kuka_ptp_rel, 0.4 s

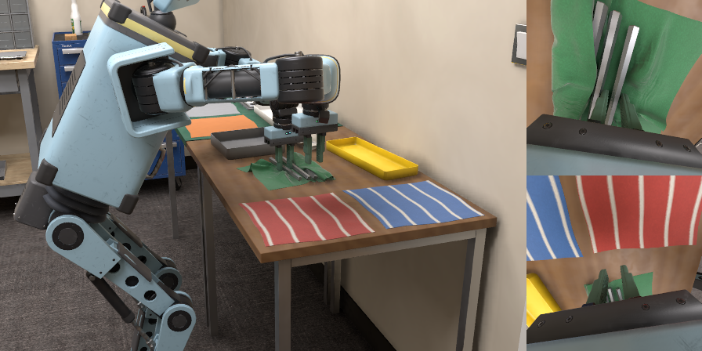R joints 129 43 -106 112 -86 79 -29, 472 -191 881, -1 0 -100, -99 -11 1, 23. L joints 111 15 -98 97 -99 81 0, 461 13 796, 0 0 -100, -99 -12 0, 22. Torso joints 377. Base. Camera -106 -1612 1381, 28 90 -34, 95 -30 -1

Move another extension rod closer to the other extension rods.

L: PTP_REL {A1 -0.04, A2 -0.06, A3 -0.03, A4 -0.04, A5 -0.03, A6 -0.02, A7 0.02}
L: GRIP(7.8)
